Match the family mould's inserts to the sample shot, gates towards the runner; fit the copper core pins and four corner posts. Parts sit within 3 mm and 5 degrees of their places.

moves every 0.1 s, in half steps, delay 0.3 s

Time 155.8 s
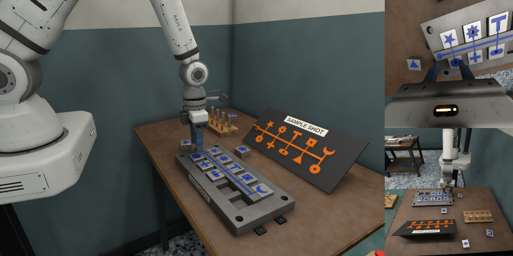C523 R497584415500600500523500403051e460440399

R475516563500512502500
R488522535500506500500
R495524512
R498516500
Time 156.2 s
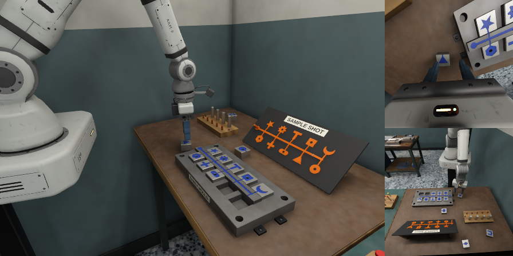C523 R490585432500600500511500401051e456441409

hold
hold
hold
R500510500
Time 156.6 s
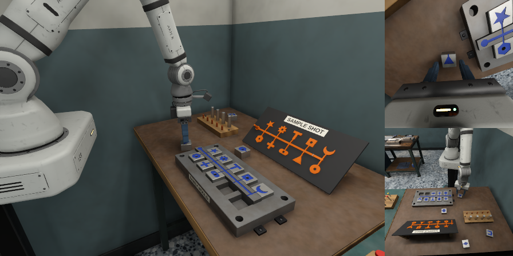C523 R489589435500600500510500400051e457444414

R502520500
R502526500
R500522500
R498516500
R500508500500500500460
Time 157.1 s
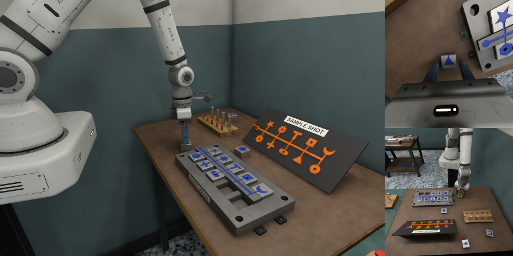C523 R489591435500600500510500400051e459447415

R500504500500500500460
R500500500500500500460
R500500500500500500460
R500500500500500500460
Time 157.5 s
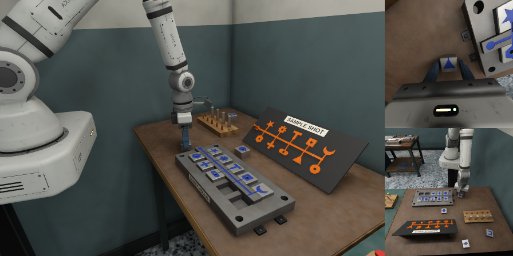C523 R489594435500600500510500400051e461449416

hold
R500496500
R500480500
R500458498
R501434490
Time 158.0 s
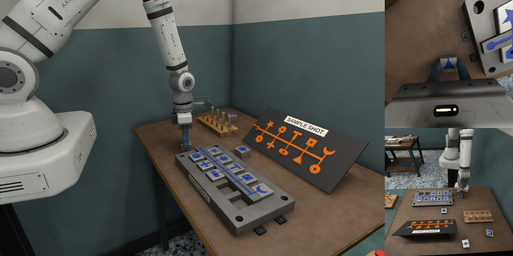C523 R489594435500600500510500400040e461449416

R509424478500498500500
R521442447500492500500
R534470416500486500500
R543492394500484500500
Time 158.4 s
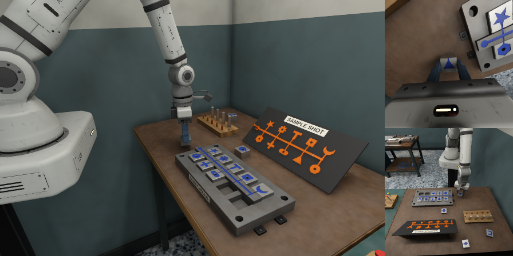C523 R489585434500600500510500400040e455441410

R548498385500482500500
R548498381500482500500
R548498379498482500500
R548498379498482498500
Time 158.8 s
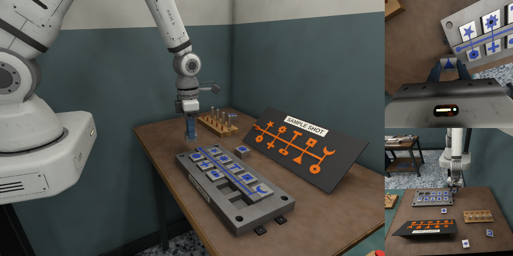C523 R497579416500600501520501402040e458438397

R550498381498482498500
R548498381498482500500
R546500385498482500500
R539502404500484498500
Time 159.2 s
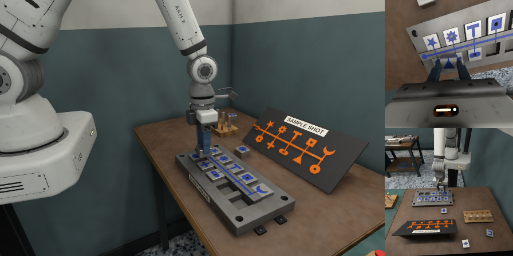C523 R507579391500600501532501405040e463439382

R528506430500488500500
R516514463498494500500
R507520486
R502514498
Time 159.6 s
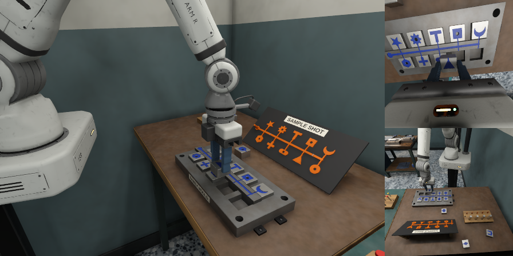C523 R515580369500600501543501410040e467442370

hold
hold
R498498502
hold
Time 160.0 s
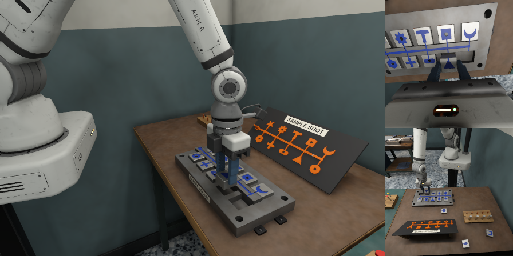C523 R517583366500600500545500411040e469444369

R500502500
R500506500
R502512502
R502516502
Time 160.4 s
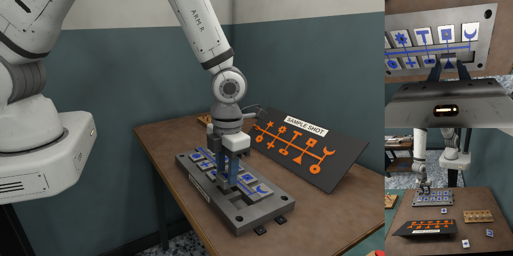C523 R517583366500600500545500411040e469444369

R502520502
R502520500
R502522500
R500528502
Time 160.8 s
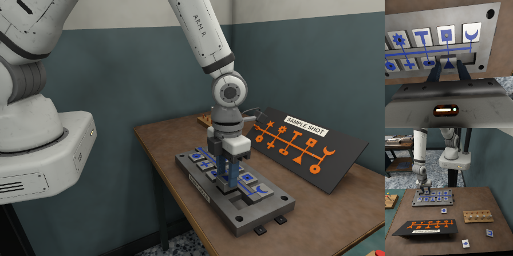C523 R517586366500600500545500411040e472447369

R500524502
R500524500
R500524500
R500524500
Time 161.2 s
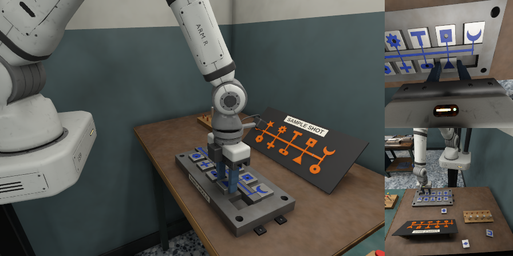C523 R517590366500600500545500411040e474449369

hold
hold
R500512500
R500502500
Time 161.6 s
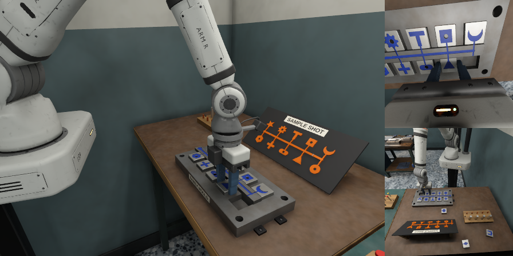C523 R517591366500600500545500411040e474450369

R500498500
R500500500500500500510
R500500500500500500506
hold
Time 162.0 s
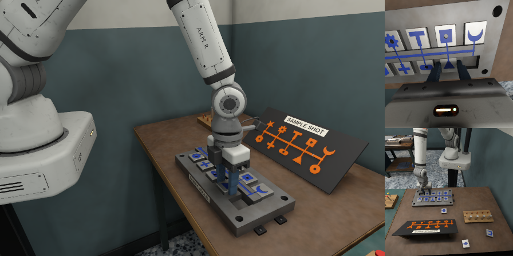C523 R517591366500600500545500411040e474450369

hold
R498496500
R498482500
R500468502500500500505
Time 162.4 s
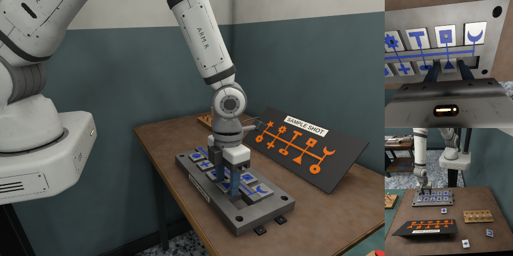C523 R517591366500600500545500411046e474450369

R500468504500502500500
R502478508500508500500
R511490527500524500500
R521496549502542500500
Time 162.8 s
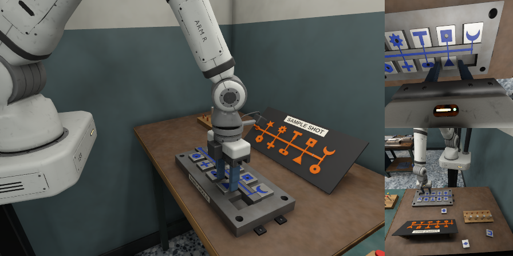C523 R517586367500600500545500411050e471446369

R530500575502562500500
R537500590500578500500
R539500598500584500500
R537500598502586500500
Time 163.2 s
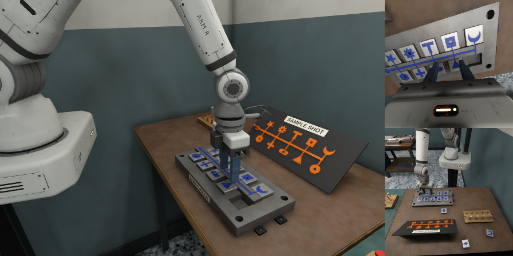C523 R521585376500600500517500401051e472447375

R537500598502586500500
R537500598502586500500
R539498596502584500500
R537500590502580500500
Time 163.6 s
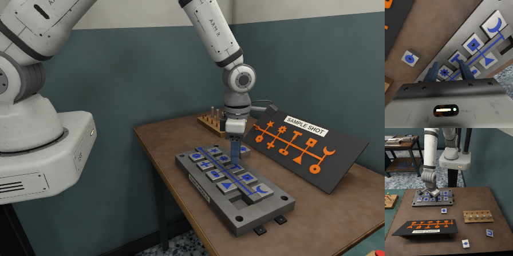C523 R529585397500600500457500410051e474451387

R530504573502564500500
R521510551500546500500
R509516528500526500500
R503520510
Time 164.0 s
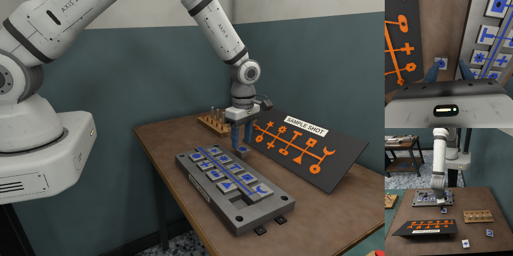C523 R537585415500600500416500446051e477457397

R500514500
hold
R500500500
hold
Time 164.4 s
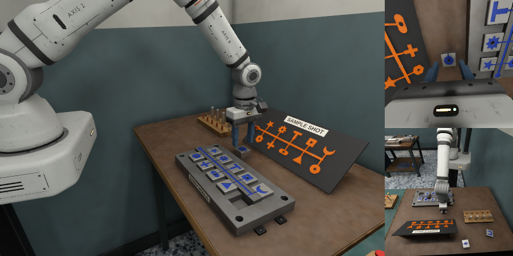C523 R538589419500600500410500456051e479461399

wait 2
R500508498500498500500
R500518498500496500500
R500526500
R500524500
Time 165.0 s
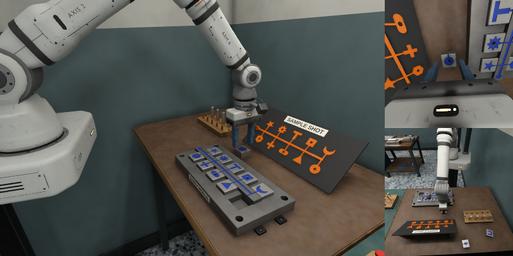C523 R538589419500600500410500456051e479461399

R498516500
R500508500500500500460
R500504500500500500460
R500502500500500500460
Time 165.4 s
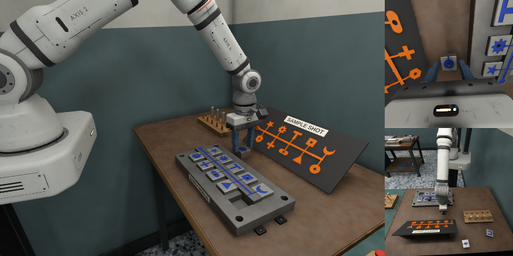C523 R538594419500600500411500454051e481464400

R498500500500500498460
R498500500500500498460
hold
R500496500
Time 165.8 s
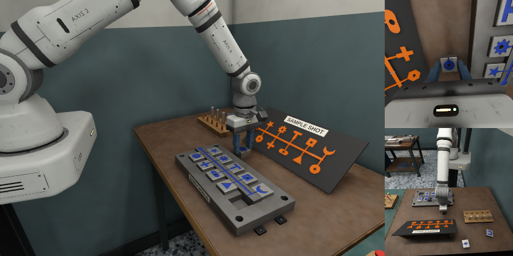C523 R538595419500600500411500454040e481465400

R500480498500498500500
R498458494500496500500
R493434474500482500500
R487422449500466500500
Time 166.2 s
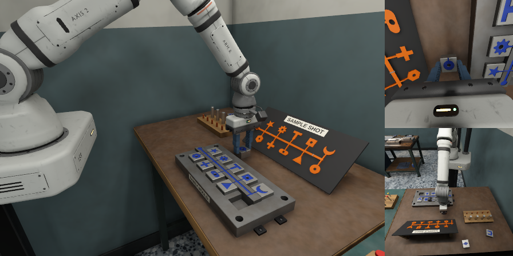C523 R538594419500600500411500454040e480464400

R482440415500444500500
R474468389500426500500
R472490377500416500500
R471496373498414500500
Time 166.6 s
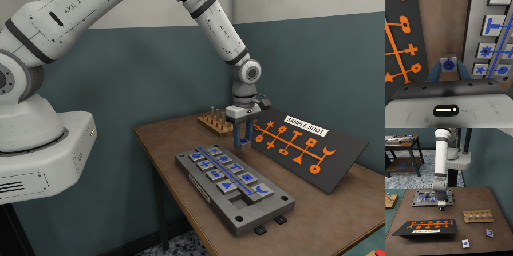C523 R536581411501600500421501439040e474453393

R469498373498412500500
R471498373498412500500
R472500375498414500500
R472500381498418500500
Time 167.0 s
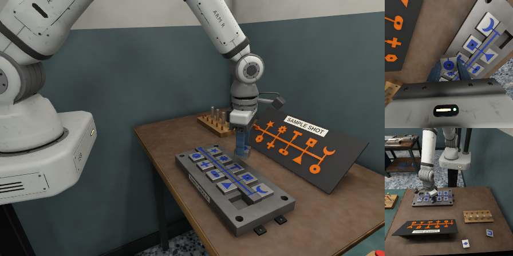C523 R531579386500600501470501405040e472447378

R477502403498432500500
R484506431498452500500
R492514464498474500500
R497520486498490500500
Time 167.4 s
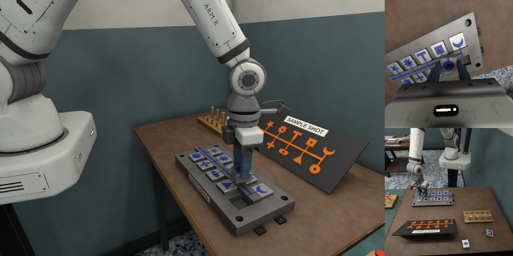C523 R525579361500600501529501404040e470445365

R500514498
hold
hold
hold
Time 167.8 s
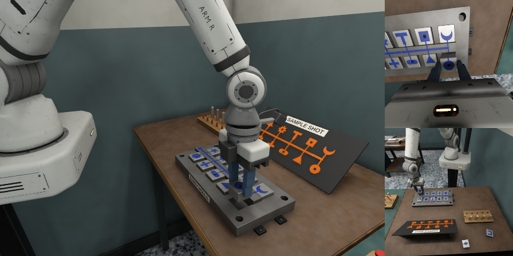C523 R523582354500600500545500411040e471447362

hold
R500502500
R500506500
R500512500
R502516502
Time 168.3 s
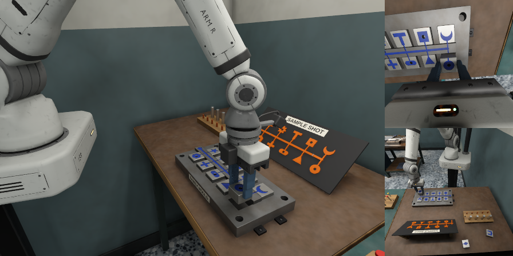C523 R523583354500600500545500411040e471447362

R502518502
R502520502
R500522500
R500528500500500500500
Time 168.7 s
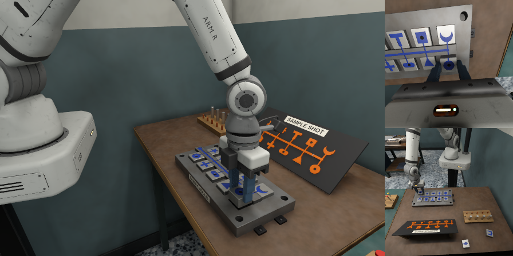C523 R524587354500600500545500411040e473450362

R500526500
R500526500
R500528500
R500526500
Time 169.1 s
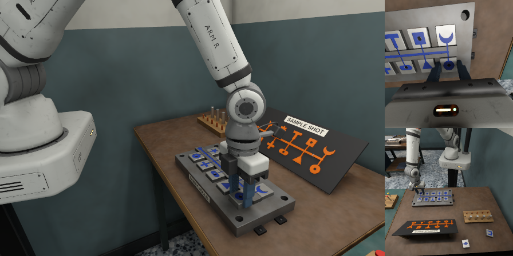C523 R524590354500600500545500411040e475452361

hold
hold
R498512502
R498502502
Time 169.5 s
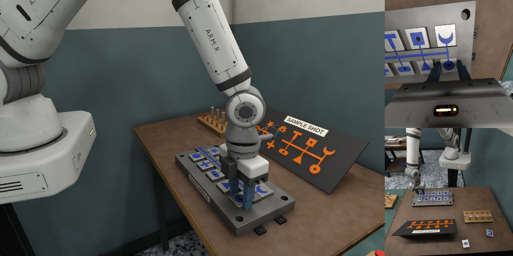C523 R524591354500600500545500411040e476453361

R498498502
R498500500500500500510
R498500500500500500506
hold
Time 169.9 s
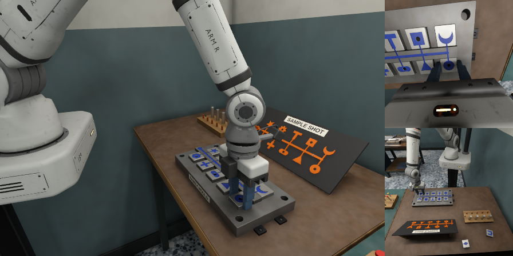C523 R524591354500600500545500411040e475452361

hold
R500496502
R500482502
R500466506500500500476
